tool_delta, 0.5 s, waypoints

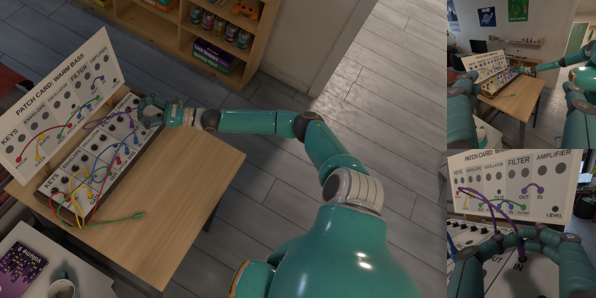R -117 986 679, -99 5 12, 12 0 99, 0, tips 0 -10 129, 12 3 129, -12 9 131. L -48 722 -17, 5 7 100, 100 2 -5, 126, tips 0 75 145, 12 -74 147, -12 -74 147. Base. Camera 1071, 13 86 49, 99 -15 0

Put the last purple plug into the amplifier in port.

R488500501500500500500t500517487i500488492m500483490 L500500500 B500500500
